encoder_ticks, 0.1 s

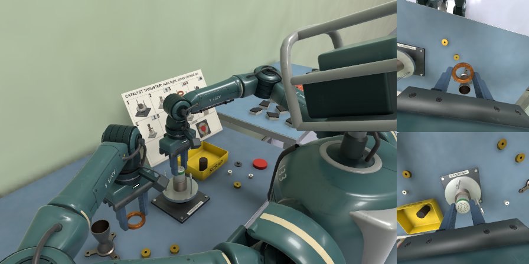R joints 106 13 -100 86 -74 85 -109, 462 -4 136, 0 0 -100, 0 100 0, 31. L joints 119 57 -105 118 -72 91 -120, 385 231 172, 0 0 -100, -1 100 0, 48. Torso joints 357. Base. Camera -29 497 672, 55 -67 -50, -77 -64 0
3257,2199,910,3026,1211,3015,803,31,3405,2694,850,3390,1229,3086,678,48,357,0,0,2048

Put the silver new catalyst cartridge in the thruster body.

3253,2199,906,3031,1205,3011,807,21,3405,2694,850,3390,1229,3086,678,38,357,0,0,2048
